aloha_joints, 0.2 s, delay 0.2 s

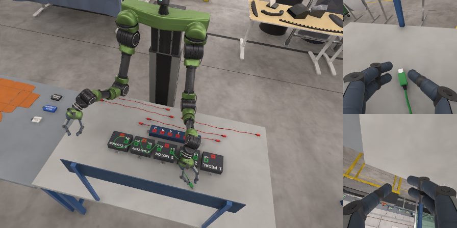R joints 13 19 108 -19 -62 -121, 710 -358 163, 68 11 -72, -43 86 -28, 27, tips 0 -23 146, 12 21 147, -12 21 146. L joints 13 26 80 23 -63 72, 778 386 56, 64 48 -60, 38 -88 -30, 27, tips 0 22 145, 12 -21 147, -12 -21 147. Torso joints 587. Base. Camera 1242 273 1203, -63 -8 -78, -22 97 8
[0.224, 0.461, 1.404, 0.408, -1.098, 1.256, 0.21, 0.000, 0.022, 0.145, 0.012, -0.021, 0.147, -0.012, -0.021, 0.147, 0.224, 0.340, 1.886, -0.323, -1.076, -2.115, 0.21, 0.000, -0.023, 0.146, 0.012, 0.021, 0.147, -0.012, 0.021, 0.146, 0.587, 0.000, 0.000, 0.000]

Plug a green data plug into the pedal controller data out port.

[0.211, 0.445, 1.321, 0.394, -0.989, 1.260, 0.14, 0.000, 0.018, 0.145, 0.012, -0.016, 0.147, -0.012, -0.016, 0.147, 0.224, 0.340, 1.886, -0.323, -1.076, -2.115, 0.21, 0.000, -0.023, 0.145, 0.012, 0.021, 0.147, -0.012, 0.021, 0.146, 0.587, 0.000, 0.000, 0.000]
